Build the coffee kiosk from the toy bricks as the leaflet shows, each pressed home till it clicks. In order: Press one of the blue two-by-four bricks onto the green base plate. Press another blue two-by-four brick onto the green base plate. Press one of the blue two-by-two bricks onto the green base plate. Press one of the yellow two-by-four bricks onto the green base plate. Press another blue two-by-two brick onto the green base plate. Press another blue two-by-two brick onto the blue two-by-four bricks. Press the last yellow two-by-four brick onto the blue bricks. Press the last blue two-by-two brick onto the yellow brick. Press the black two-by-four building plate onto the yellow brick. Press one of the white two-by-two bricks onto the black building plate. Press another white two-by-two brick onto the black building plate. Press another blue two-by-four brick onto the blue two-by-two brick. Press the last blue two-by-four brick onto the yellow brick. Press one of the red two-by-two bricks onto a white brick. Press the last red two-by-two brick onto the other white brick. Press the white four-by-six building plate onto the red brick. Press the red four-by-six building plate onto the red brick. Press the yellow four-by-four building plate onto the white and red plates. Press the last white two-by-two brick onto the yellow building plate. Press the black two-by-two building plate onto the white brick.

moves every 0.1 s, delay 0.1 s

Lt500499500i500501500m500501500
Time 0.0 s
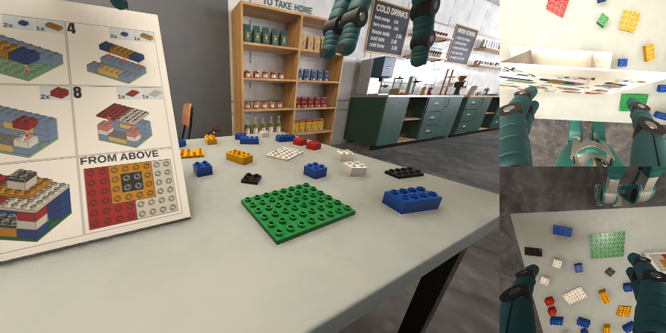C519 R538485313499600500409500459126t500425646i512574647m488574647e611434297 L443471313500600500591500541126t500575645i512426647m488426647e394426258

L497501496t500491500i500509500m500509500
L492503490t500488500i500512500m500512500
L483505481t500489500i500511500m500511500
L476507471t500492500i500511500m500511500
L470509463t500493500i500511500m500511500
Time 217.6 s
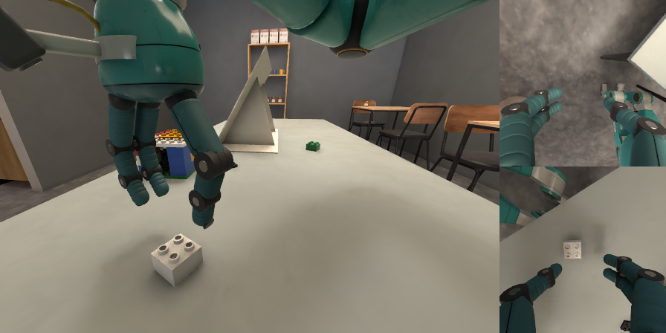C519 R481522288500600501417500556061t500460646i512538647m488538647e540473334 L385488242500600500591500541060t500539645i512462647m488462647e374446170

R503506490
R501502497
hold
hold
R499503499t500505500i500495500m500495500
R499506499
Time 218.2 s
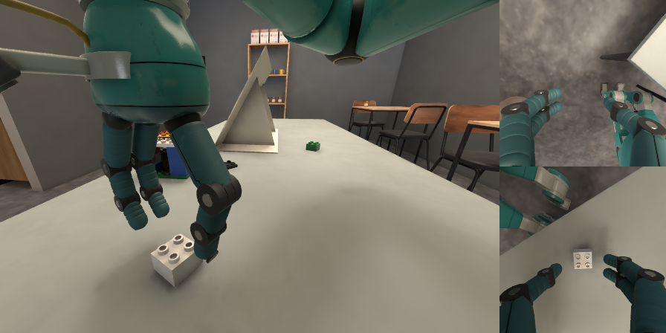C519 R482524284500600500418500557061t500460646i512538647m488538647e538476334 L385488242500600500591500541060t500539645i512462647m488462647e374446170

R500510499t500505500i500495500m500495500e500503499
R500513499t500505500i500495500m500495500
R500512500t500505500i500495500m500495500
R500508500t500503499i500497499m500497499
R500504500t500512497i500491498m500491498
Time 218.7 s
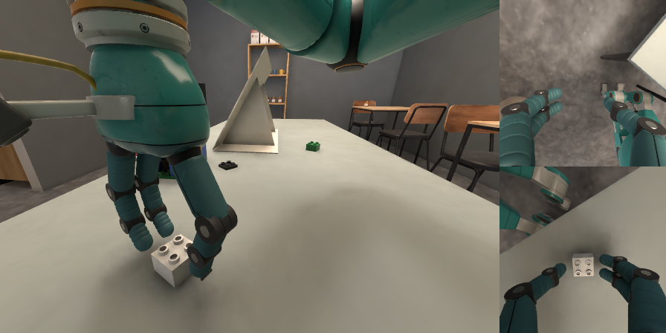C519 R482530284500600500418500557047t500468646i512532647m488532647e538479333 L385489242500600500591500541060t500539645i512462647m488462647e374446170

Rt500504499i500497499m500497499
Rt500510498i500492499m500492499
Rt500495502i500502501m500502501
Rt500500502i500498501m500498501
R499500500t500497502i500497501m500497501
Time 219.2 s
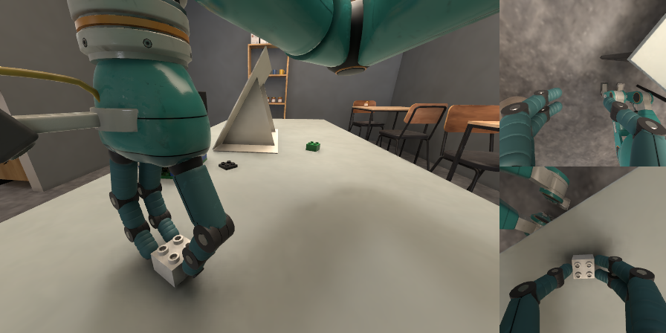C519 R482531284500600500418500557031t500476644i512524645m488524646e538480333 L385489242500600500591500541060t500539645i512462647m488462647e374446170

hold
Rt500499500i500496500m500495500
R500498501i500495500m500495500
R500491500m500495500
R499483501t500504499i500499500m500499500
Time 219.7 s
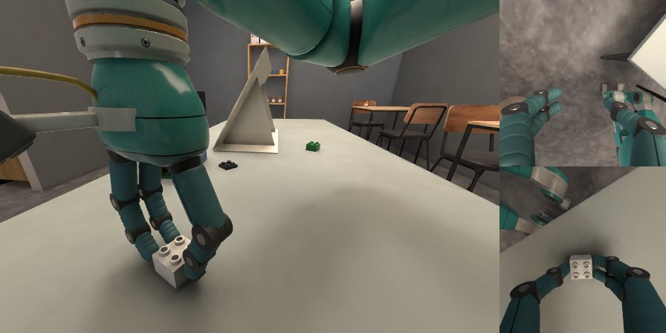C519 R481531284500600500418500557030t500473646i512521646m488521647e538479333 L385489242500600500591500541060t500539645i512462647m488462647e374446170

R497473509500499500500t500508498i500498499m500498499
R494467520500496499500t500512497i500496498m500496498
R490470534500492499500i500494497m500493497
R486477547500489500500i500492497m500492497
R484481553500488500500i500492498
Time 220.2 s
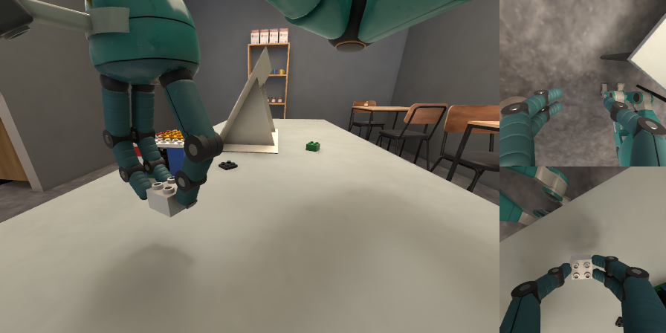C519 R479516293500600500414500551027t500476645i512520646m488520646e540470335 L385489242500600500591500541060t500539645i512462647m488462647e374446170

R484482553501488500500
R484484554501488500500
R483488555501487500500
R483493556501487500500
R483498555501487501500e490494499
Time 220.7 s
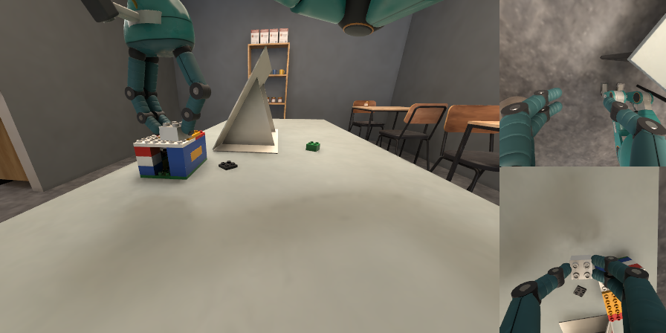C519 R470507323501600499405501530027t500476645i512520646m488520646e542465335 L385489242500600500591500541060t500539645i512462647m488462647e374446170

R485500550501488501500e488495498
R487501544501490500500e486497497
R490505531501494500500e486499498
R494508519e491501499
R497505509
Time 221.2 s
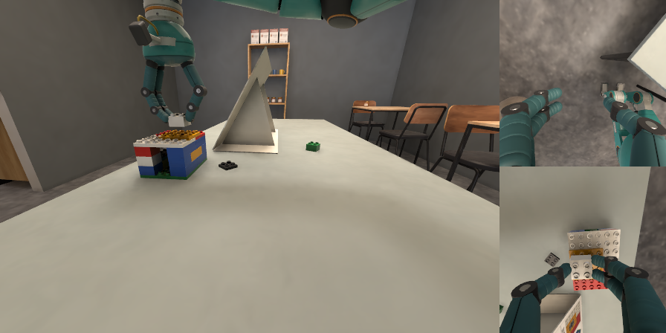C519 R463507348501600499401501512027t500476645i512520646m488520646e535463334 L385488242500600500591500541060t500539645i512462647m488462647e374446170

hold
R500501499501500500500
hold
Rt500512496i500491497m500491497
R499502501499499501500t500516495i500487496m500487496
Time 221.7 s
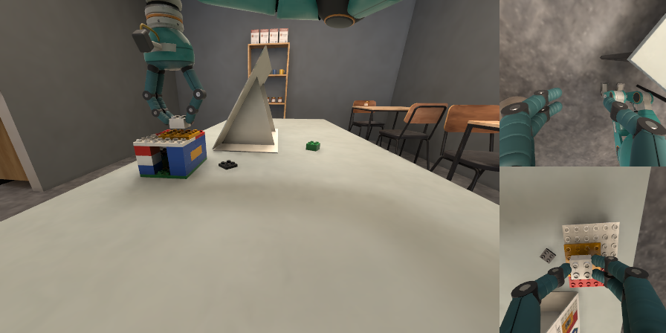C519 R462508350500600500401500511027t500476645i512520646m488520646e534463334 L385488242500600500591500541060t500539645i512462647m488462647e374446170

R498503501t500517494
R498505501
R499505501
R499504500
R499502498
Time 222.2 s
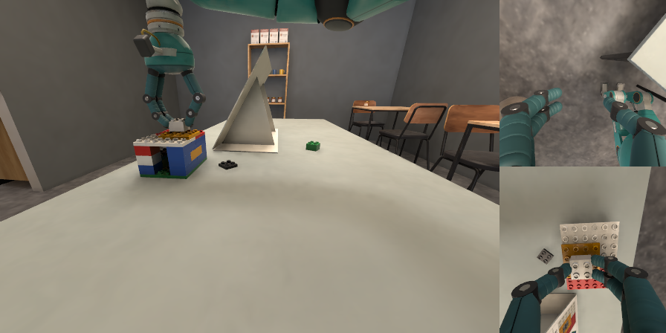C519 R462510350500600499401500510026t500476645i512519646m488519646e534464334 L385488242500600500591500541060t500539645i512462647m488462647e374446170

R500501498
R502501499
R501502500
R500504501499500500500
R500509501
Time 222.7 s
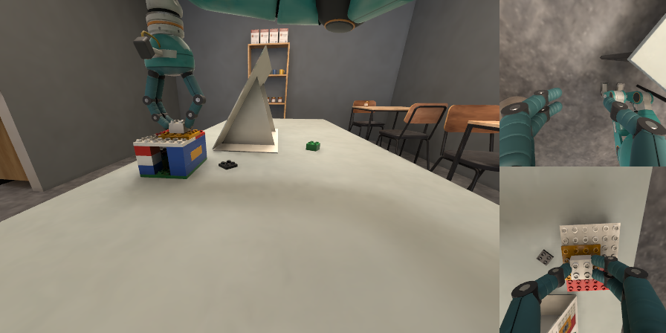C519 R462511350499600499401499510026t500476645i512519646m488519646e534464334 L385488242500600500591500541060t500539645i512462647m488462647e374446170

R500513500
R500512500
hold
hold
R500507501t500509497i500494498m500494498
R500505501t500501500i500500501m500500501
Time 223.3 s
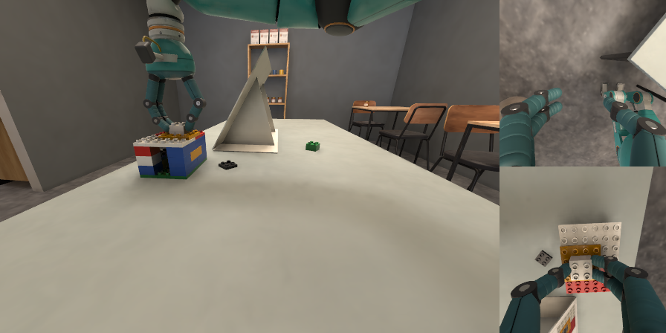C519 R462512350499600499401499510026t500476645i512519646m488519646e534465334 L385488242500600500591500541060t500539645i512462647m488462647e374446170

R500503500t500499500i500502500m500502500
R500501500t500498500i500503500m500503500
R500498500t500497500i500504500m500504500
R500496500t500494500i500508500m500508500
R500491500
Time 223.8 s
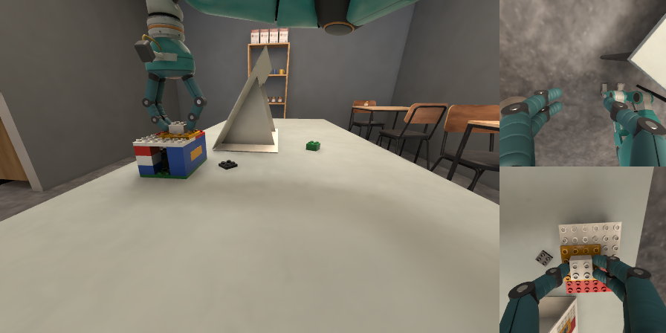C519 R462512350499600498401500510033t500472645i512523646m488523646e534465334 L385488242500600500591500541060t500539645i512462647m488462647e374446170

R500487500t500498500
R500487500
R500488500
R500492500
hold
